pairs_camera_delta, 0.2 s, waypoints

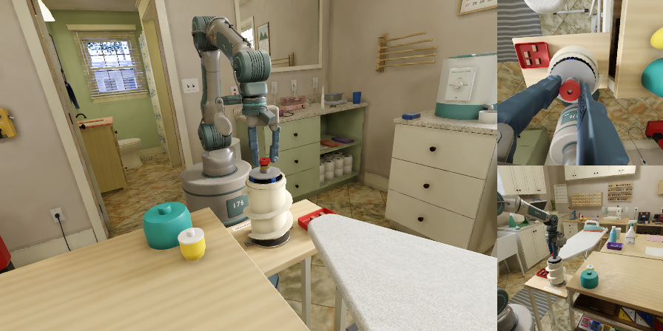R 28 -13 695, 8 94 34, -99 12 -10, 32. Camera 481, -9 -94 -34

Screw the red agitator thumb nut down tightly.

position x=+0 y=-1 z=+0 rotation rx=+0.1 ry=-0.1 rz=+0.0 grip=-10
